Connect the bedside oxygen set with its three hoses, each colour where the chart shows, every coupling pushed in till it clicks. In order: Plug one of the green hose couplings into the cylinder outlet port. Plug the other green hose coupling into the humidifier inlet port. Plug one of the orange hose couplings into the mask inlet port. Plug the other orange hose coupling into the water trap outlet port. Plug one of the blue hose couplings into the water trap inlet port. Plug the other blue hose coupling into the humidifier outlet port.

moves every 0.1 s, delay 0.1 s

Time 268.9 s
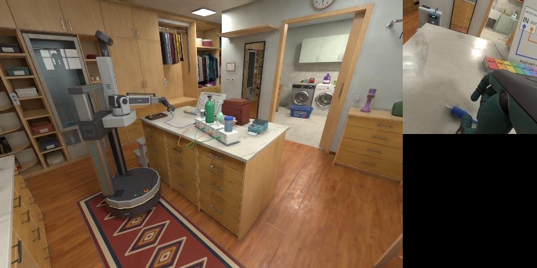C523 R401644788488595530593500537011t517527604i518569605m506536587r492531578l482532570e369596738

R500516502
R500512500
R500509499
R501506499
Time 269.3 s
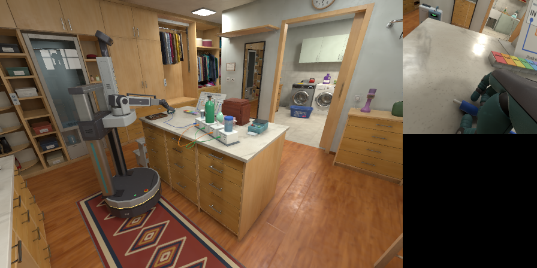C523 R400650789488595530593500537011t517527604i518569605m506536587r492531578l482532570e369600739

Ri499500501
Rt500501500
Rt500503499i500498500m500500499r500500499l500500499
Rt500508498i501494498m501499496r500499496l501500497
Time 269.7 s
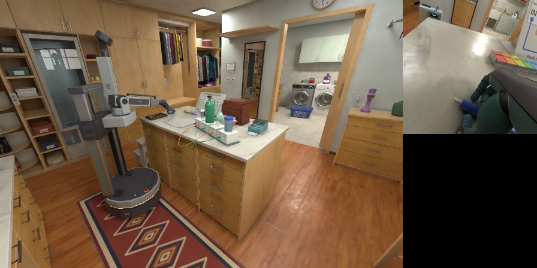C523 R400650789489595530593499537010t518527603i518568604m506536587r492531578l482532570e369601739

R501503499t501516494i502485493m501498496l501499496
R500501499t502523489i504478487m500498496r500499496l502499496
Rt503523488i505480486m500498496r500499496l502499496
Rt502519490i503484491m500498496r500499496l502500496
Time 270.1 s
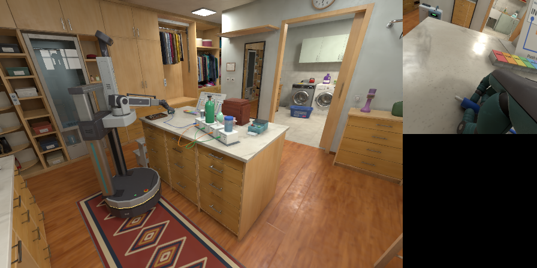C523 R400650789488595530593500537000t518536603i520559600m506534581r492530574l483531565e369601739

Rt502516491i502489496m500499496r500499496l501500496
Rt501511493i501493499m500499496r500499496l501499496
Rt501511492m500499496r500499496l500499496
R501500499t501513490i502489494m500499496r500499496
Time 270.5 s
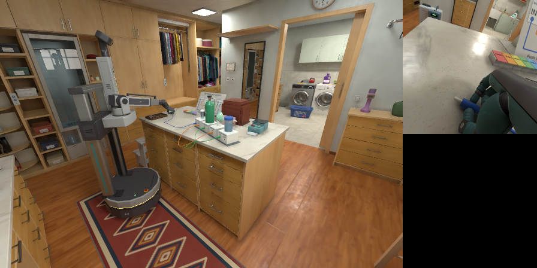C523 R400650789488595530593500537000t518537603i519560603m507532577r492529569l484530560e369600739

R501493499t502516489i503486491m500499496r500499496l500500498
R502485499t502515490m500500496r500500496l501501498
R504478495501501501500t501510492i502490494m500500496r500500496
R506472491502502501500t501509494i502492496l500501499
